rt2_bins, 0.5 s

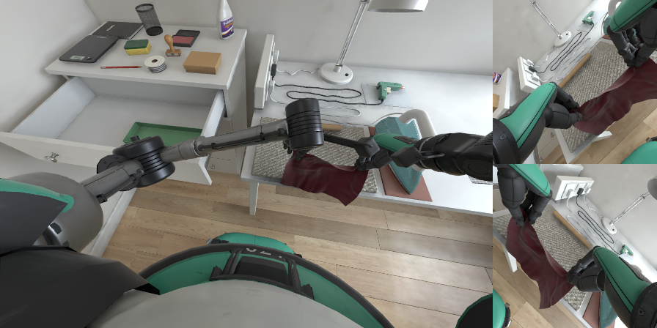R 384 -250 140, -7 4 -100, 97 26 -6, 0, tips 19 44 124, 21 54 127, 4 42 123, -13 47 122, -27 49 109. L 395 -84 140, -7 -2 -100, -97 24 6, 0, tips 14 -40 125, 21 -52 126, 4 -48 125, -13 -47 122, -28 -49 110. Base. Camera 126 12 533, 48 10 -87, 17 -99 -2

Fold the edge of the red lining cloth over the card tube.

0 163 127 91 127 153 127 255 130 138 121 127 122 124 129 125 126 128 128 128 128 128 128 162 129 91 127 155 128 255 128 128 128 128 128 128 128 128 128 128 128 128 128 128 128 128 128 128
